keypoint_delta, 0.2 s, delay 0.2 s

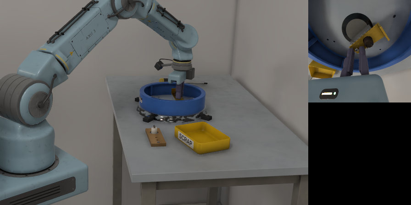R 109 544 1691, 0 100 -1, 36 1 93, 13. Camera 609, 1 32 95, 100 -3 0

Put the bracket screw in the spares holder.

R504500497479500521520500475
